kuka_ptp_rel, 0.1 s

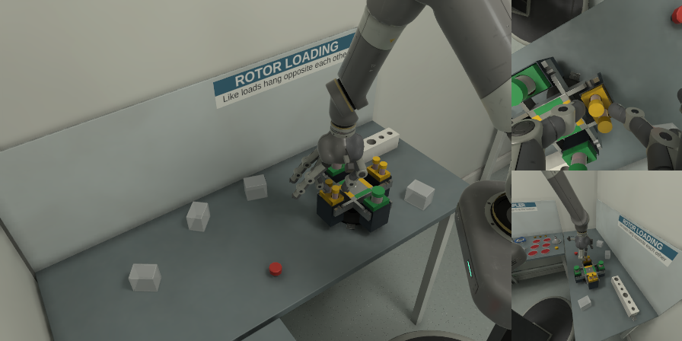R joints 20 32 -21 125 22 31 -84, 402 -269 162, 4 1 -100, 98 20 4, 30, tips 0 -27 175, 30 108 169, 0 26 178, -30 109 169. Torso joints 857. Base. Camera 412 621 980, 17 -74 -65, -98 -17 -6

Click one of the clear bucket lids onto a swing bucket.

PTP_REL {A1 -0.85, A2 -0.21, A3 -0.88, A4 -2.25, A5 -2.31, A6 2.96, A7 0.67}
GRIP(65.0)
SET_thumb({thumb_x 0.0, thumb_y -5.7, thumb_z 0.0})
SET_index({index_x 0.0, index_y 4.6, index_z -3.2})
SET_middle({middle_x 0.0, middle_y 5.9, middle_z 0.0})
SET_ring({ring_x 0.0, ring_y 4.4, ring_z -3.4})
